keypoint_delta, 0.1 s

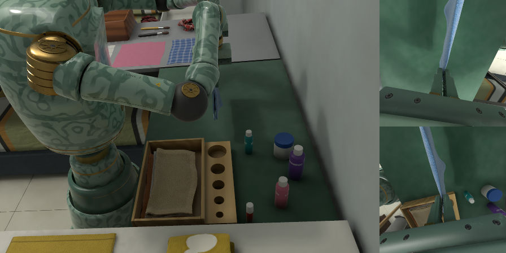R 16 567 904, 0 100 0, 100 0 -5, 6. L 24 573 1105, -1 100 1, -100 -1 6, 4. Base. Camera 1537, -7 63 78, 99 10 0

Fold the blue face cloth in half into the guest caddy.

R498501469494499499503499498 L497500468505499500496499501 B500500500
